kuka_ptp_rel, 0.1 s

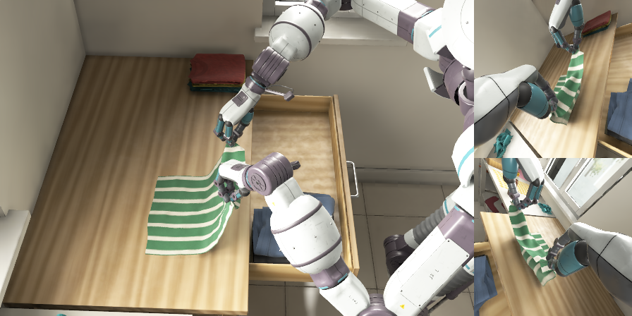R joints 99 61 -87 120 56 -50 33, 678 -166 365, 12 0 -99, 81 58 10, 0, tips 24 55 151, 34 68 154, 6 65 152. L joints 56 27 -29 117 46 -86 -2, 677 58 364, 12 -1 -99, -67 74 -9, 0, tips 21 -56 150, 29 -68 154, 6 -64 152. Torso joints 495. Base. Camera 682 1061 1618, -1 -67 -74, -100 1 1

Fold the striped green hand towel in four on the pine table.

R: PTP_REL {A1 -0.50, A2 0.27, A3 -0.02, A4 0.65, A5 -0.81, A6 0.01, A7 0.58}
L: PTP_REL {A1 -0.62, A2 0.15, A3 0.13, A4 0.45, A5 0.31, A6 -0.15, A7 0.42}
